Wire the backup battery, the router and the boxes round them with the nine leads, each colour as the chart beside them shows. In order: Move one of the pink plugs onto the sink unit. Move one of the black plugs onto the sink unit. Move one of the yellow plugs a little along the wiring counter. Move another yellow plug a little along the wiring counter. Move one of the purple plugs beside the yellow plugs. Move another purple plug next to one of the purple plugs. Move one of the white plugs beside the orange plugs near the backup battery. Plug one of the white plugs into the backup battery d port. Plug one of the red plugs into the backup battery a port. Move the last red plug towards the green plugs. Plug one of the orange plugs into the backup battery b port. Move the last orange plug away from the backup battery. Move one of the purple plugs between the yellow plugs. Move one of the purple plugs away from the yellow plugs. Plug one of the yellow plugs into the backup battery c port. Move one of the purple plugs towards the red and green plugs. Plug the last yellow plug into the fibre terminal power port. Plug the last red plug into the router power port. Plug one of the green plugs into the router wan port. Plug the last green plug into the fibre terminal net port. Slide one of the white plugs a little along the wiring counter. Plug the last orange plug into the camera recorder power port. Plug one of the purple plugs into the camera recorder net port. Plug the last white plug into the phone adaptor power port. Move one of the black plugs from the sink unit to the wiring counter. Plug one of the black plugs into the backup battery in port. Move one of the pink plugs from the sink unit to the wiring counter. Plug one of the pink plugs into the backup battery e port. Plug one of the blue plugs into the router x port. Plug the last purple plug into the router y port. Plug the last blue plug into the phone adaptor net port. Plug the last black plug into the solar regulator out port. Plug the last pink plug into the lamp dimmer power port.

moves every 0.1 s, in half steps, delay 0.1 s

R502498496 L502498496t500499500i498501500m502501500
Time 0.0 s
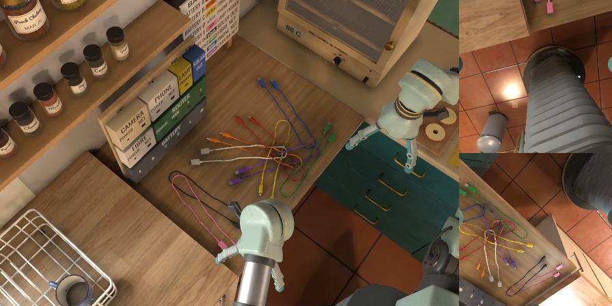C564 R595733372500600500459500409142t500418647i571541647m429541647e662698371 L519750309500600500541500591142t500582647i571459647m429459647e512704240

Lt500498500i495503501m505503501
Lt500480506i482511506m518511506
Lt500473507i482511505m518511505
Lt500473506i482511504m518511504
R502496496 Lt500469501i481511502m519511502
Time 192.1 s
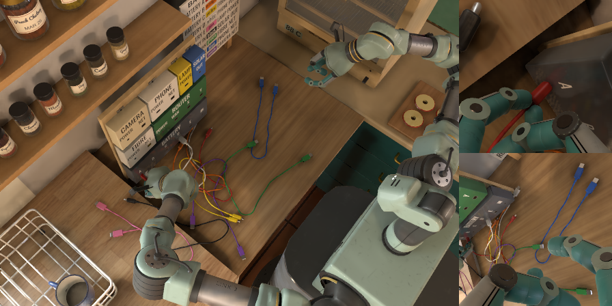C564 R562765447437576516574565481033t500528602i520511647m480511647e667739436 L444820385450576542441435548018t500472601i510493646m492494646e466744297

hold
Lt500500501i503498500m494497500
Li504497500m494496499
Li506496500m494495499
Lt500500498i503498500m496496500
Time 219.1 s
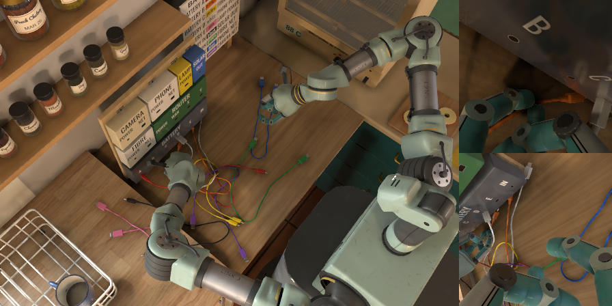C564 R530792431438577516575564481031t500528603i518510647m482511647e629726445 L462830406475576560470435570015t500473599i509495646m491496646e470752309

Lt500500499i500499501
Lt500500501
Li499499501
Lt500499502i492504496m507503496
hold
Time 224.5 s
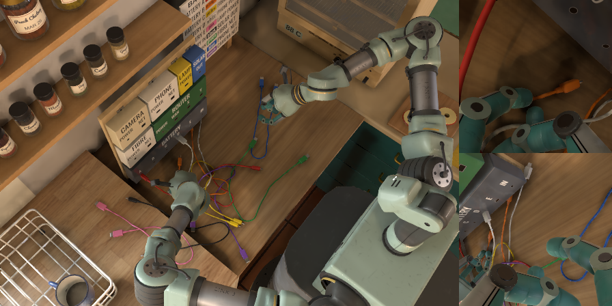C564 R530792431438577516575564481031t500528603i518510647m482511647e629726445 L466830391476577560472436571019t500472600i511494646m490493647e465751295

R500498497 L498490538500534500500t500500503m495496501e508468535
Re494502500 L497488547500538500500t500500502m493498501e513466544
L498490544500536500500t500500498m493500500e515474542
L499496533501526502500m495503500e511492535
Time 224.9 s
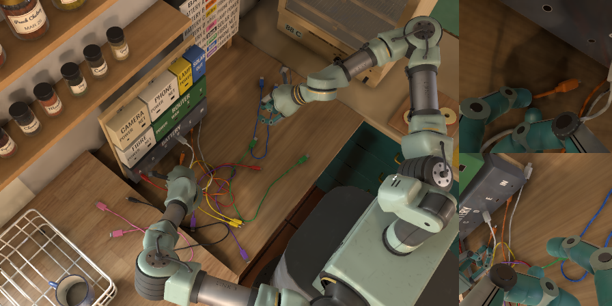C564 R529792431438577516575564481031t500528603i518510647m482511647e629726445 L466829397487577562485436576022t500472602i511493646m486491647e467746301

L498506520501516502500m501503499e508510525
L501512510m504502500
L501512504
Lt500500501m504500500
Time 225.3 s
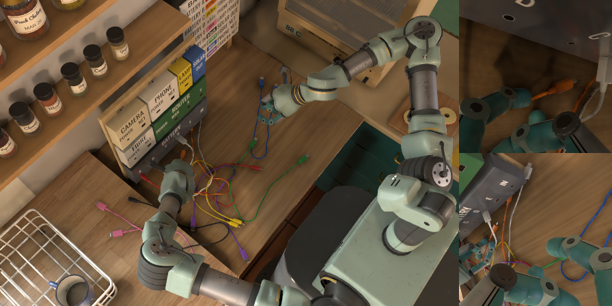C564 R530792431438577516575564481031t500528603i518510647m482511647e629726445 L465830401493577564492436576021t500472599i511494646m486494646e468747303

Li501499501m505498500
Lt500500502i502498502m505496501
Lt500500502i503497502m504494501
Li504495503m501493502
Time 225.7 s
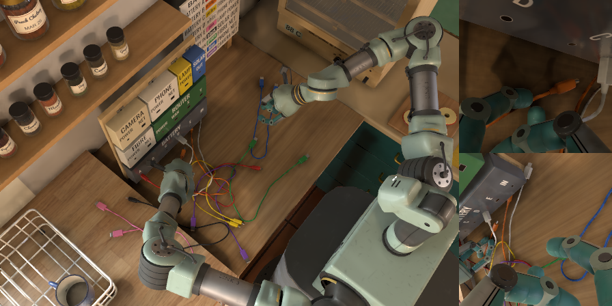C564 R530792431438577516575564481031t500528603i518510647m482511647e629726445 L465830401493577564493436576018t500472601i511495646m491495646e468748303

Lt500500498i505494503m497491502
Li505494503m494491502
L500504494
L502498493
L503488487
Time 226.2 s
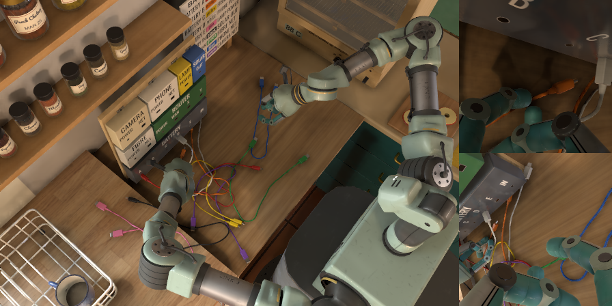C564 R530792431438577516575564481031t500528603i518510647m482511647e629726445 L465830402493576564493436576020t500472599i511493647m491492646e468747303

L503474479
L504464468
L505456459t500500502i497504497m500507499
L507460458t500500503i496505498m501508499
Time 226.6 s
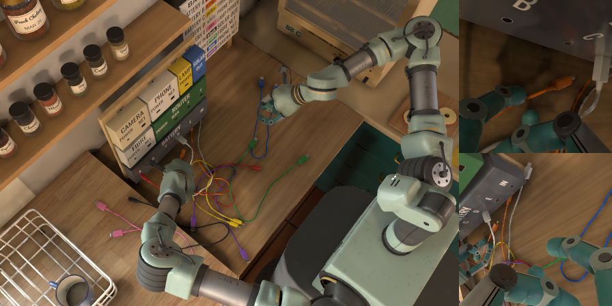C564 R529792431438577516575564481031t500528603i518510647m482511647e629726445 L465826399493577564492436576028t500472599i516489649m487486648e466744299

L506470466m502506499
hold
hold
hold
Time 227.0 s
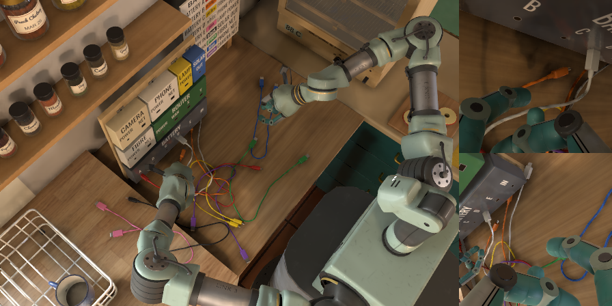C564 R530792431438577516575564481031t500528603i518510647m482511647e629726445 L466822394493577564492436576021t500472602i512493647m488493647e465742295

L502492496
L505486493
Lt500500499
hold
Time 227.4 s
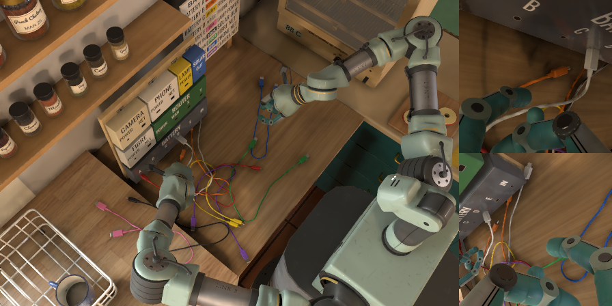C564 R529792431438577516575564481031t500528603i518510647m482511647e629726445 L466821394493577564492436576021t500472602i512494647m488493647e465741294

hold
Lt500500501
hold
hold
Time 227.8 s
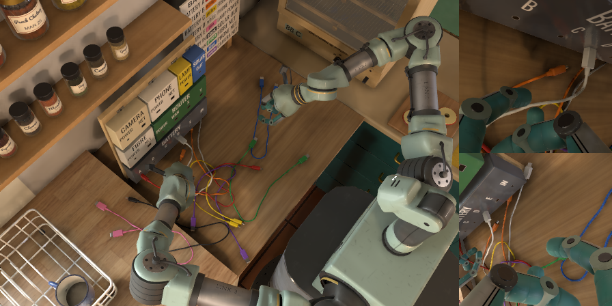C564 R529792431438577516575564481031t500528603i518510647m482511647e629726445 L466820394493577564492436576021t500472602i512494647m488493647e465741294

hold
Lt500500498
Lt500500497
hold
Lt500500499
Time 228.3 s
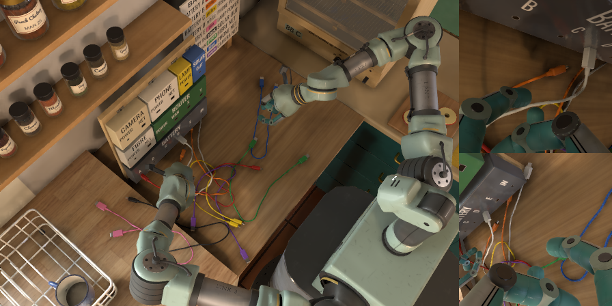C564 R530792431438577516575564481031t500528603i518510647m482511647e629726445 L466820394493577564492436576021t500472600i512494647m488493647e465741294

hold
Lt500500501
Lt500500502
Lt500500502
L502500509502496499500t500500502
L503502529502490499500
L504512554502482499500t500500499
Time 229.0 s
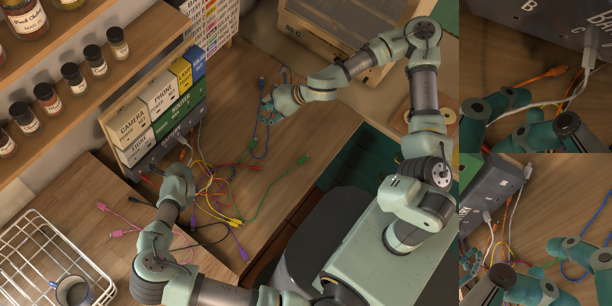C564 R530792431438577516575564481031t500528603i518510647m482511647e629726445 L466821394492577564491436576021t500472602i512494647m488493647e465741296

L502522574501476502500t500500497
L502534574500478500500
L499540555
L497540531t500500501
